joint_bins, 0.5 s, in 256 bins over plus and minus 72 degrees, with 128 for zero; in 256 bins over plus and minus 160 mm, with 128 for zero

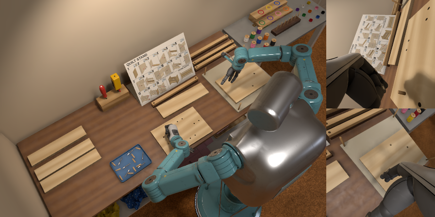R joints 81 49 -89 103 -102 83 -45, 460 -209 1011, -6 58 -81, 16 -80 -59, 96, tips 15 -12 123, 21 104 125, 4 107 125. L joints 37 58 -83 119 -25 -55 64, 431 232 904, 49 24 -84, -79 53 -31, 0, tips 21 -45 81, 17 -48 124, 6 -44 74. Torso joints 410. Base. Camera -170 630 2397, 43 -27 -86, -57 -82 -2

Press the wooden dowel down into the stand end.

128 128 128 128 128 128 128 254 128 128 128 128 128 128 128 128 128 125 139 141 115 146 173 161 0 128 128 128 128 128 128 128 128 128 128 128 128 128
